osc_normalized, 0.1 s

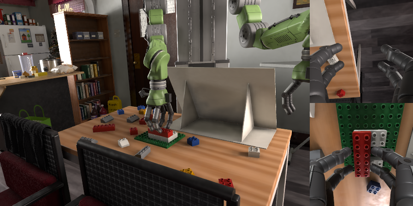R 340 -153 56, 0 -1 -100, -90 43 0, 33, tips 19 -24 145, 18 25 146, -18 25 145, -18 -24 145. L 411 308 142, 0 0 -100, 53 85 0, 67, tips 18 42 147, 18 -42 147, -18 -41 146, -18 41 147. Base. Camera 1111 11 358, -94 -22 -25, -21 98 -6

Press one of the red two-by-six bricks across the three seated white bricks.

[0.001, 0.011, 0.062, -0.007, 0.008, 0.139, 0.00, 0.000, -0.036, 0.000, 0.000, 0.031, 0.000, 0.000, 0.031, 0.000, 0.000, -0.037, 0.000, 0.000, 0.001, 0.004, 0.000, 0.000, 0.000, -0.07, 0.000, 0.000, 0.000, 0.000, 0.000, 0.000, 0.000, 0.000, 0.000, 0.000, 0.000, 0.000, 0.000, 0.000, 0.000]
